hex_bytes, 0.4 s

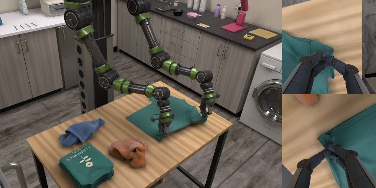R 176 996 1100, 1 100 -1, -36 1 93, 0, tips 0 -6 145, 12 4 147, -12 5 148. L 432 965 1247, 1 100 -1, 41 -1 -91, 0, tips 0 -2 143, 12 -5 147, -12 3 144. Base. Camera 1851, 3 56 83, 100 -5 0

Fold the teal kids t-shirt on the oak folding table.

8138337858AF7A2800FED8008008008008008008008008007A370065272A841800FFF800800800800800800800800800800800800
